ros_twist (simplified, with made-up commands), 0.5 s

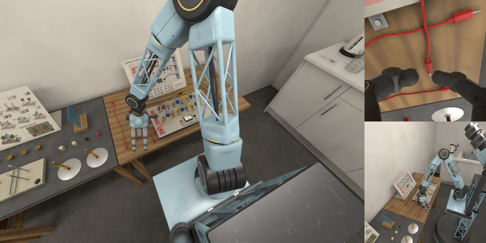R 495 230 53, -1 21 -98, -96 26 7, 19, tips 0 -22 158, 30 124 157, 0 20 160, -30 125 157. Base. Camera 4 173 789, 51 -24 -83, -43 -90 0

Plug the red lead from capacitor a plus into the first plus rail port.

twist: {linear: {x: -0.016, y: 0.000, z: -0.090}, angular: {x: 0.00, y: 0.00, z: -0.09}}
gripper: {position: 0.019}
thumb: {thumb_x: 0.000, thumb_y: 0.000, thumb_z: 0.000}
index: {index_x: 0.000, index_y: 0.000, index_z: 0.000}
middle: {middle_x: 0.000, middle_y: 0.000, middle_z: 0.000}
ring: {ring_x: 0.000, ring_y: 0.000, ring_z: 0.000}
cmd_vel: {linear: {x: 0.000, y: 0.000}, angular: {z: 0.000}}
